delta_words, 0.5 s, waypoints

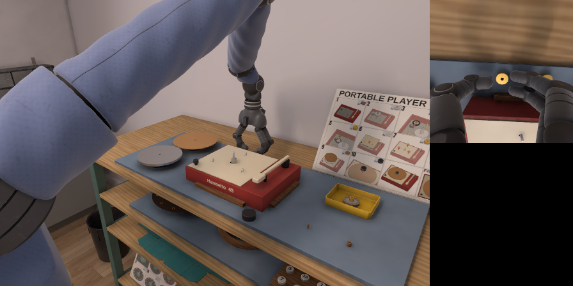R 126 478 1041, -1 100 0, 75 1 -66, 30, tips 0 -27 158, 15 25 160, -15 25 160. Base. Camera 506, -1 39 92, 100 3 0

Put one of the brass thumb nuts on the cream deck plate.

R down 13 away 1 open 1t500500500i500500500m500500500 B500500500
